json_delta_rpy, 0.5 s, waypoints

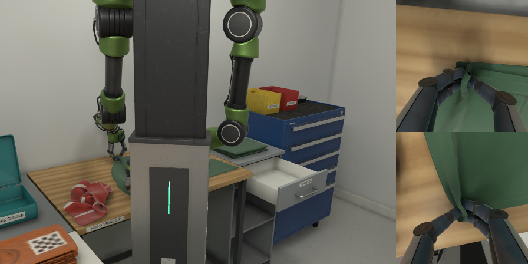R 146 166 819, 2 -2 -100, 54 -84 3, 0, tips 0 -8 145, 12 8 147, -12 8 146. L 549 353 819, -1 2 -100, 65 -76 -2, 1, tips 0 14 145, 12 -3 146, -12 -4 146. Base. Camera -1214 -110 1497, 96 2 -28, 3 -100 3

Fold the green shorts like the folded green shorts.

{"right": {"position": {"x": 0.8, "y": -2.4, "z": 13.1}, "rotation": {"roll": 0.7, "pitch": 0.8, "yaw": 0.0}, "thumb": {"thumb_x": 0.0, "thumb_y": 23.0, "thumb_z": -13.2}, "index": {"index_x": 0.0, "index_y": -19.3, "index_z": -9.5}, "middle": {"middle_x": 0.0, "middle_y": -17.3, "middle_z": -8.3}}, "left": {"position": {"x": 1.2, "y": -0.2, "z": 5.6}, "rotation": {"roll": 0.4, "pitch": 0.7, "yaw": 0.0}, "grip": 0.00, "thumb": {"thumb_x": 0.0, "thumb_y": -23.2, "thumb_z": -11.7}, "index": {"index_x": 0.0, "index_y": 16.0, "index_z": -8.1}, "middle": {"middle_x": 0.0, "middle_y": 16.8, "middle_z": -8.9}}}
